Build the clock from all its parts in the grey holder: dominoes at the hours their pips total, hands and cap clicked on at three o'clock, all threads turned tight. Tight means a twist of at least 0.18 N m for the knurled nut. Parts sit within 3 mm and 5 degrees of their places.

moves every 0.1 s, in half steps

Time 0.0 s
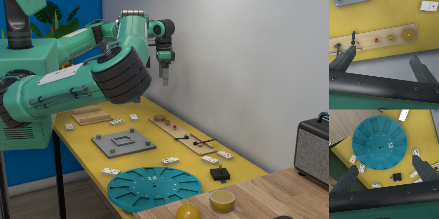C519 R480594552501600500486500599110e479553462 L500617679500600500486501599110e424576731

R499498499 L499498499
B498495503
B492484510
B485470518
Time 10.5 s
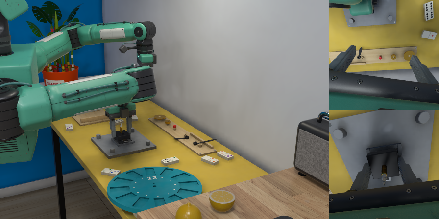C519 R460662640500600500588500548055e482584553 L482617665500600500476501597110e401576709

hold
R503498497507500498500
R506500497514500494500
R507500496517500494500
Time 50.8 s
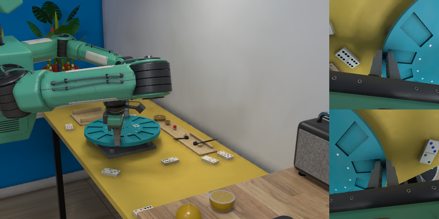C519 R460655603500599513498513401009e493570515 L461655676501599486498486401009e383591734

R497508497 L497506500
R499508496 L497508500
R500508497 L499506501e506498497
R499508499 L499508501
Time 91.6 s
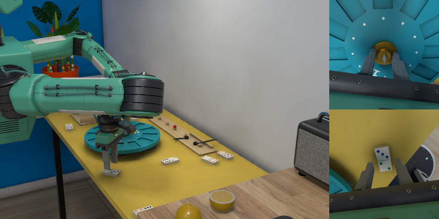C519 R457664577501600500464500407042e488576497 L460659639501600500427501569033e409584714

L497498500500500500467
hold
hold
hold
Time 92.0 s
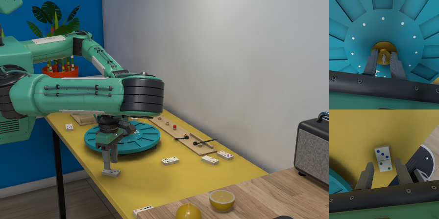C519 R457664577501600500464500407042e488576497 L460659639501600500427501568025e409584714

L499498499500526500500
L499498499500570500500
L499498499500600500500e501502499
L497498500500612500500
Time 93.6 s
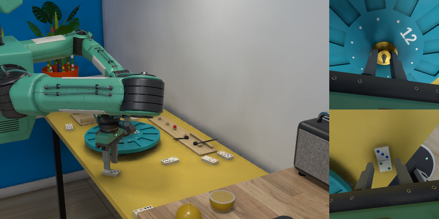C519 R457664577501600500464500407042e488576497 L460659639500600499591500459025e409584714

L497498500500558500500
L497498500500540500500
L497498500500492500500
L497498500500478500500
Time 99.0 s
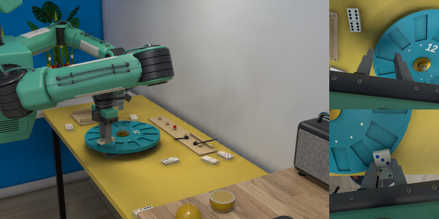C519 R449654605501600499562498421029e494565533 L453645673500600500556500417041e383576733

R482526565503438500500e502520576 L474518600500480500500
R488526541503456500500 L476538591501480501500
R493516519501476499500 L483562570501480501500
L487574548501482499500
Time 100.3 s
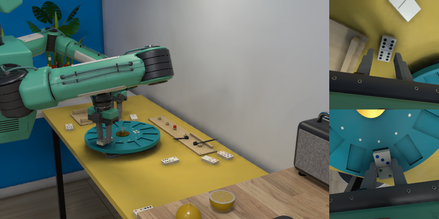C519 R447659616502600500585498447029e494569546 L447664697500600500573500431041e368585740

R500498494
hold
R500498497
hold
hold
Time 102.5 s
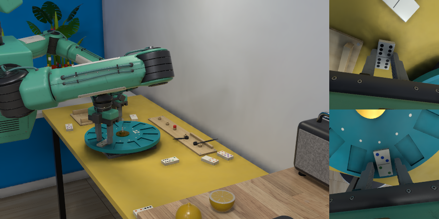C519 R447658616501600500584499446042e494570546 L448667696501600500569500427029e369588739

R544466486500510500500 L521450473500506500500
R573476479500516500500 L534444455500508500500
R593488473500520500500e500494428 L546440444500510500500e560470475
R597496471500522500500e499500429 L551446435501512501500e570470470
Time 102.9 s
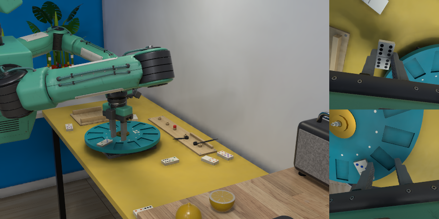C519 R463654612501600500577499436042e494567534 L456656687500600500563500423029e377583736

R600498471500522500500e499506435 L557458430500512500500e576482459
R600498471500522500500e497508442 L561476425500510500500e577494455
R601498473500520500500e496508449 L562490424499510499500e580500449
R598502473500520500500 L562498421500512500500
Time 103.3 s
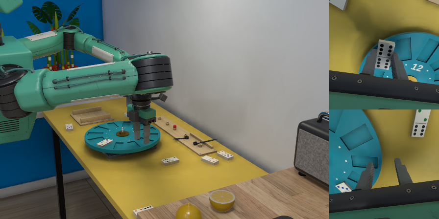C519 R484654606500600500566500424042e493568520 L469652671500600500557500418029e393580727

R597510474500522500500 L562500424500512500500
R590524476501522499500 L559508427499510499500
R582534479501520499500 L552518434500510497500e560514444
R563536483499516499500 L540524447500510497500
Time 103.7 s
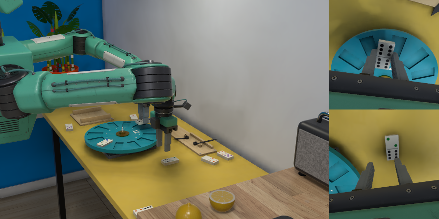C519 R501659601500600500554500416042e493573514 L480654657500600500551500414029e408583714

R544532486499512499500 L528522465
R525520494501508499500 L515518481499504499500
L504508493500502500500
hold
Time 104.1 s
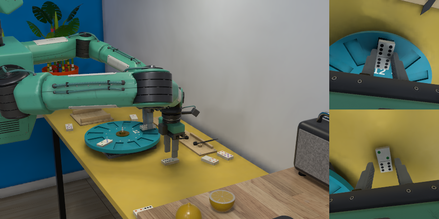C519 R508664599500600500549500413042e493576514 L485658652500600500548500412029e413585709

hold
R497498500
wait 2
R496498504 L496498504
hold
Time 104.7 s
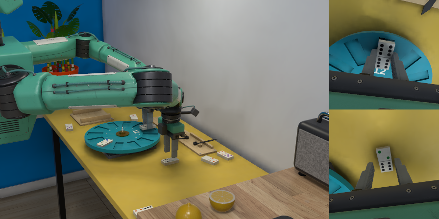C519 R508664599500600500549500413042e493576514 L485658652500600500548500412029e413585710

hold
hold
R496512496e501502504 L497504500500502500500
R494526492 L499508499500504500500
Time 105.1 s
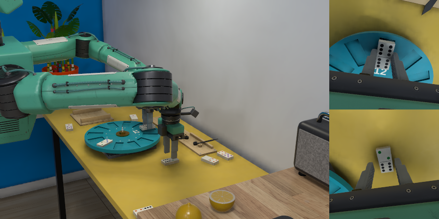C519 R508666599500600500549500413042e493576514 L484659652500600500547500412029e413585710

R494532494 L499510499
R499530499 L497506500
R497518500 L497504500
R497504500
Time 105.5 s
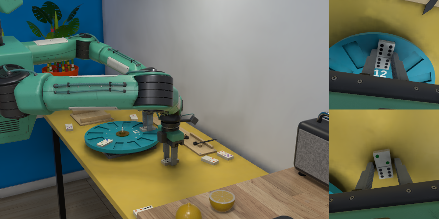C519 R507671598500600500549500413042e494578515 L485660652500600500546500411029e413586709

L497500500
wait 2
R497498500499502499474 L497498500500500500513
hold
R497498500500500500500
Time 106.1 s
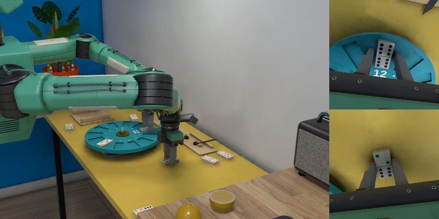C519 R507671598500600500548500412029e494578515 L485661652500600500546500411042e413586709

hold
R499488501 L499490501
R499474501 L499474501
R493454504500490500500 L492464517499490499500
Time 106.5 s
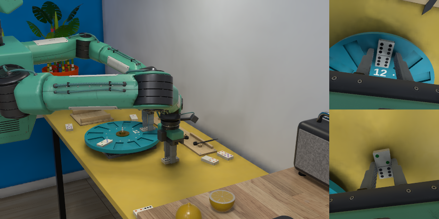C519 R508669598500600500548500413029e494577515 L485658652500600500546500411042e413585710

R486432509500472500500 L484466543499472499500
R472418520500454500500e497462509 L476476571500456500500e460484539
R458414532499440499500 L468488588500446500500e451488548
R442430546499434499500 L465494597500440500500e447494549
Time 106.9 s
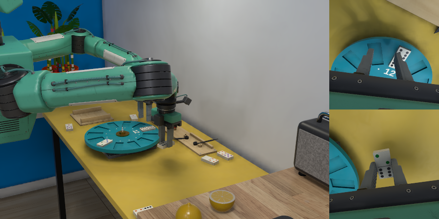C519 R502654602500600500573500431029e493570515 L481653665500600499570499428042e405582718

R426458557499436501500 L467498598500440500500e443498548
R416482564499438501500 L468498597500442500500e446498542
R414494567500440500500 L468500597501442501500
R412496568500442500500 L467504595501440501500
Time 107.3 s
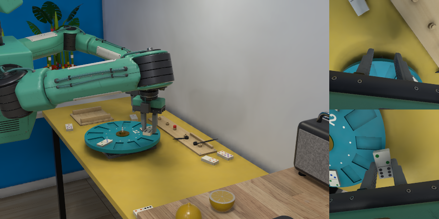C519 R486648616501600499596499472029e494566528 L474653686500600499594500465042e392581728

R412498568501442501500 L467514595500440500500
R414500567501442501500e497502586 L468526588501442499500e455512526
R412500565500442500500e493500591 L473536577503446500500e465512516
R412498565500442500500e489504592 L479536560501454501500
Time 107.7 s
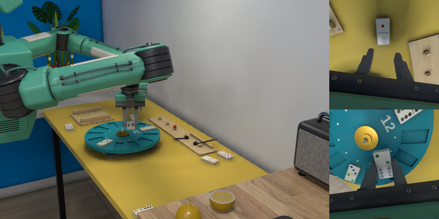C519 R468648630501600499599499515029e493566546 L468659705500600500600500507042e381583734

R414498567501444501500e485506591 L484532543500466500500
R414500567501442501500 L491520524500480500500
R412502565500442500500
R419512561500440500500
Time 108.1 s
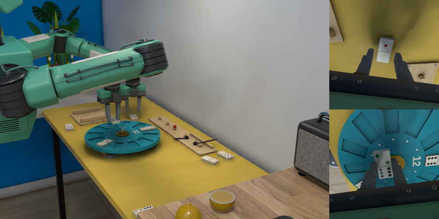C519 R452648643501600499587500550029e489568567 L466664712500600500597500524042e378586736

R430532552503440500500 L500496497501500499500
R448544536503448500500
R469544520501462501500
R486532509501476501500
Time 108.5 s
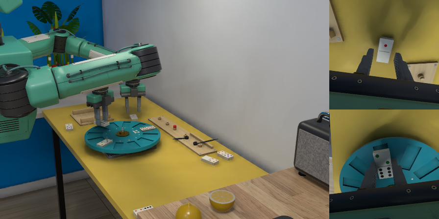C519 R439655654501600500560500580029e484574580 L466664712500600500597500525042e378586736

R496514501
hold
hold
hold
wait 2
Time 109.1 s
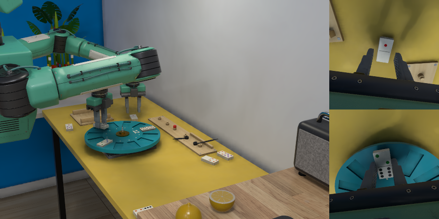C519 R438659655501600500554500584029e484576580 L466664712500600500597500525042e378586736

R501498496 L501498496
R503498494
R501498496
hold
hold
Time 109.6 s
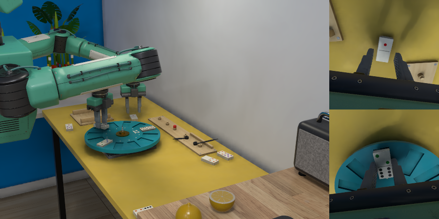C519 R438659654501600500554500584029e485576580 L466664712500600500597500525042e379586736

R500502497 L500510497
R501508496 L501524496
R500510497 L500532497
R500506497 L500528497
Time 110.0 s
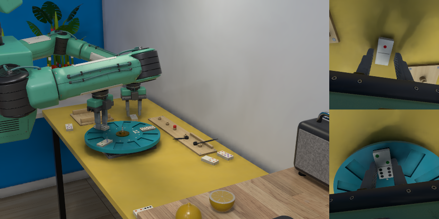C519 R439660654501600500554500584029e485577580 L466668711500600500597500525042e379588735

R497504497 L497516497
hold
hold
R500498497
hold
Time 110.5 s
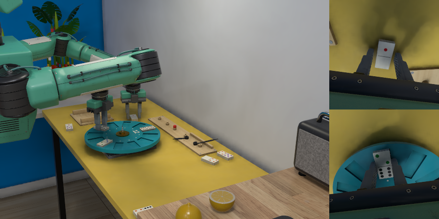C519 R438661654501600500554500584029e485577580 L466671711500600500597500525042e380589735

hold
R500498497500500500513 L500498497500500500474
hold
hold
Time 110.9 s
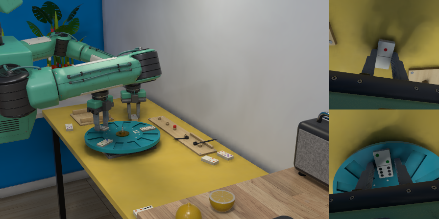C519 R439661654501600500554500584042e485577580 L466671711500600500597500525029e380589735

hold
R499496499
R499482499
R503466497500504500500
R521450487500526500500e508466474
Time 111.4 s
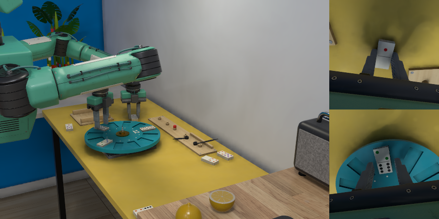C519 R439656654501600500557500582042e485575579 L466671711500600500597500525029e380589735

R543444475500552500500
R569448463500572500500
R584460456500582500500 L499496499
R594476451500582500500 L499482499
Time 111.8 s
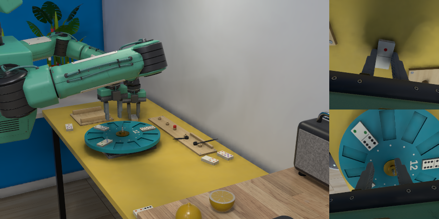C519 R454647646501600500591500542042e489568567 L466670711500600500597500525029e380589735

R597490451499580499500 L500464497500498500500
R598496450499580499500e516492429 L503442489500486500500e506472497
R597498449500580500500e513494432 L505426477500474500500e510464496
R597498449500578500500e511498433 L512414459500464500500e517462488
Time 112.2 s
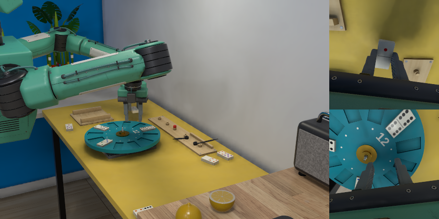C519 R475646636500600499599500484042e492566551 L467658708500600500593500537029e379584735

R598498450500578500500e509502439 L517418442500456500500e528464482
R598498450500578500500e506502445 L522442422501454501500e542474474
R598498450499578499500 L528468405500456500500e556486468
R598500450499578499500 L530488396500458500500e561492462
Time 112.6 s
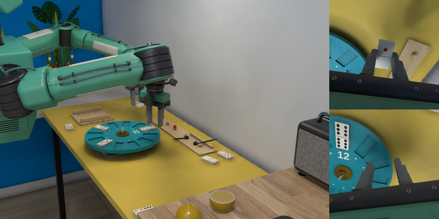C519 R496646625500600499573500432042e494565538 L472647691500600500576500565029e387578731

R597500451500580497500 L529496395500460500500e567498456
R597498451501580499500 L528498396500460500500e564496453
R597496451500578500500 L528498396499460499500
R597500451500578500500 L530498396499460499500
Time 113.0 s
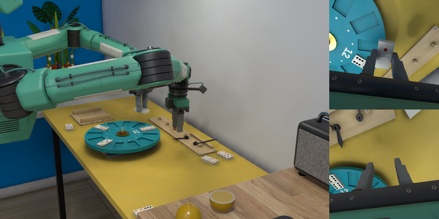C519 R517646615499600500523500403042e494566529 L479647669500600500554500584029e400576721

R595504453499580499500 L530500396499460499500
R590522453499582499500 L529500398500458500500e562498435
R583540457500584497500 L528504399501458499500e561496431
R571558463500580497500 L525522410501458499500e554510435
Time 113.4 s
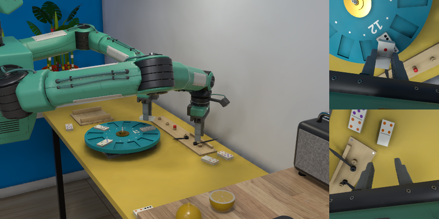C519 R534651606499600500470500405042e494570526 L485648650500600500529500596029e414576708

R559564471500570497500 L518542426499460499500
R541556481500554500500 L512546453499468499500
R525538488500538500500 L505538477499480499500
R511516494499520499500 L500520492499490499500
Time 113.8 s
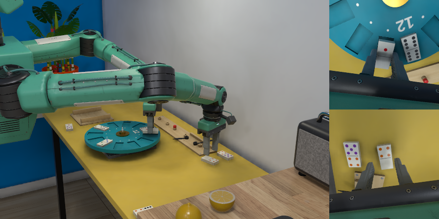C519 R545664600499600500432499426042e495576528 L488657638500600500505500600029e420581699

R501504499
L497498500
hold
hold
hold
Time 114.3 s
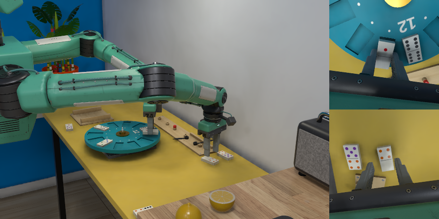C519 R545664600500600500432500427042e495577529 L488658638500600500505500600029e421582699

R494496503 L494498503
R493496504
L496498504
hold
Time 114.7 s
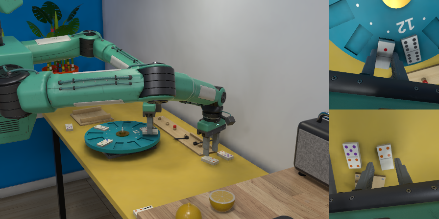C519 R544664601500600500432500427042e495577529 L488658638500600500505500600029e420582700

hold
hold
R496512496 L497504500
R494526492 L499508499
R494534494 L499510499
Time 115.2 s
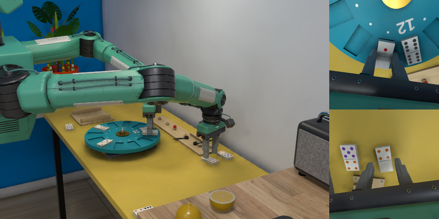C519 R544667600500600500432500427042e495578528 L488659638500600500505500600029e420582699

R496530499501500499500 L499508501
R497516500 L499504501
hold
L497498500
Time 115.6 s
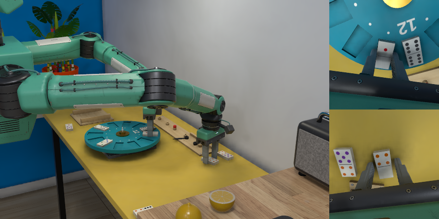C519 R544671600500600500432500427042e496580528 L488660638500600500505500600029e421583699

R497498500
hold
hold
R499496501500500500474 L497498500501500499513
hold
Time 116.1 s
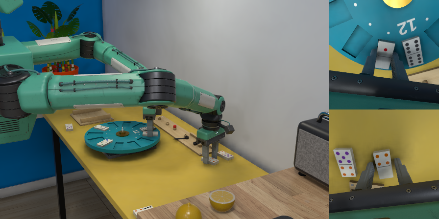C519 R544671600500600500432500427038e496580529 L488661638500600500505500600030e420583699

L497498500500500500500
hold
R496496501 L497496500
R497482500 L497482500
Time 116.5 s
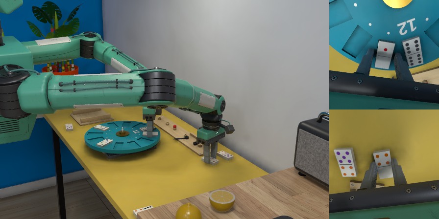C519 R544671600500600500432500427029e496580529 L488660638500600500505500600042e421583699

R493466502500496500500 L494464503
R472452503500476500500e497472492 L475448512500510500500e483468520
R446448507500454500500 L450442524500520500500e468458539
R425446509500436500500 L424446535500528500500
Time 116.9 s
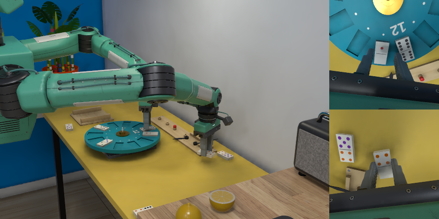C519 R539663601500600500445501416029e495574525 L483651641501600500512500599042e417576704

R411450512499426501500 L406460543500532500500
R404464513499422501500 L399478547499532501500
R400480515500422500500 L396490550499530501500
R396492513500424500500e497486494 L395498549500530503500e424494565
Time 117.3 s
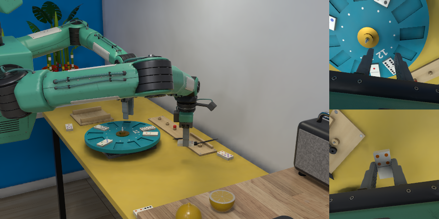C519 R519655604500600500499500400029e493570520 L463646650501600500534500594042e402573719

R394494512500424500500 L393500547500530503500
R394498512500424500500 L393500547501532501500
R394500515500426500500 L392500549501532501500
R396498516499426501500 L394500550499530501500
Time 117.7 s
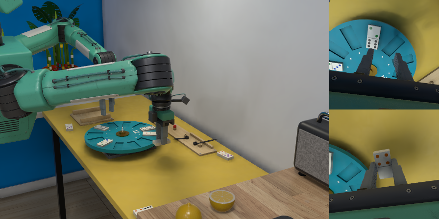C519 R497655607501600500552500415029e493568520 L441646660501600500555499584042e384572732

R396498513499426501500 L395500549499530501500e396502547
R396498513501426501500 L395500549500530503500
R397498512501426501500e502494535 L395504546501530501500
R403502512500428500500e502494544 L399520544501532501500
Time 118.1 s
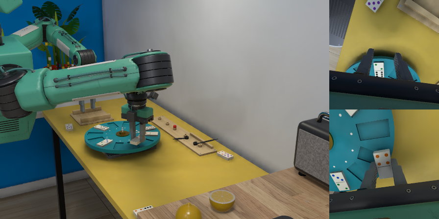C519 R475655610501600500589500455029e494567526 L419646671501600500572500569042e360574741

R411508512500436500500e504500545 L407540541500532500500
R434512508500450503500 L422558536500530503500
R456514505500464503500 L434566528501528501500
R477510500500480500500 L454558519501522501500
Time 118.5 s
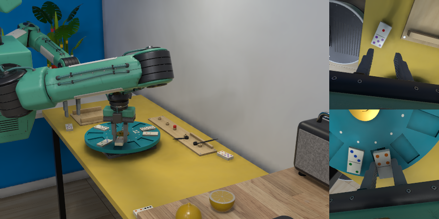C519 R461657612500600500600500492029e494568534 L402658679500600500586500551042e340581745

L466542512500514500500
L482520505500508500500
hold
hold
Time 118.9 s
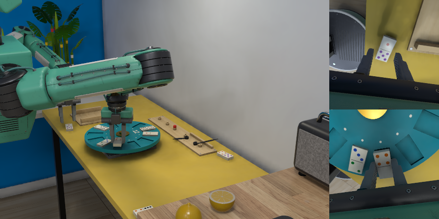C519 R460658612500600500600500495029e494568534 L397663681500600500589500545042e334584745

L501498499
hold
hold
R500500497 L500498497
R501500496 L501498496
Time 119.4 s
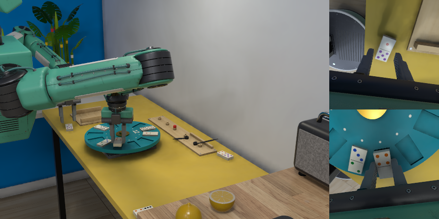C519 R460658612500600500600500495029e494568534 L397663681500600500589500545042e334584745

hold
hold
hold
R497504497 L499504499500512500500
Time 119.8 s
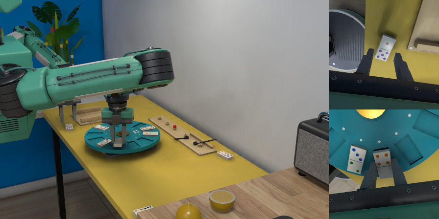C519 R460658612500600500600500495029e494568534 L398663681500600500590500544042e335584745

R497508497 L500510500500522500500
R499510499 L501510501500524500500
R499510499 L500510500500522500500
R499508499 L499512499500514500500
